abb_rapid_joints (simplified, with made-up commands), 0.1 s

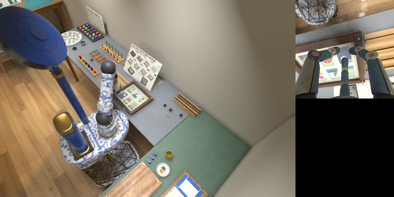R joints -38 31 19 119 -18 32 16, 288 324 910, 0 1 -100, 58 81 0, 25, tips 0 -22 146, 17 11 147, -17 10 146. Torso joints 585. Base. Camera -32 -663 2186, 33 49 -81, 83 -56 0
MoveAbsJ [-38.2,31.1,19.5,119.4,-18.0,32.1,16.0], v10, fine, tool0;
g_MoveTo 24.7;
Set_thumb [0.0,-21.8,146.2];
Set_index [16.6,10.8,146.6];
Set_middle [-16.6,10.0,146.3];
Set_torso [585.0];
Set_base [0.0,0.0,0.0];

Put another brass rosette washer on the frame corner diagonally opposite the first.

MoveAbsJ [-28.4,29.9,21.4,123.0,-20.2,30.4,2.4], v400, fine, tool0;
g_MoveTo 38.6;
Set_thumb [0.0,-27.7,145.9];
Set_index [23.9,14.9,146.6];
Set_middle [-22.7,13.7,146.3];
Set_base [-0.1,0.0,0.0];
